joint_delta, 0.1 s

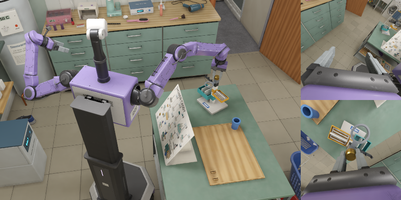R joints 129 13 -38 64 47 -81 -21, 545 -540 259, 1 0 -100, -2 100 0, 31. L joints 146 126 87 121 74 124 -63, 315 452 419, 61 -50 -62, -57 -82 10, 94. Torso joints 832. Base. Camera -881 -658 1419, 65 28 -70, 36 -93 -3

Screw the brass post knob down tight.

R478481466491553479840494 L500499499500500499501500 B500500500
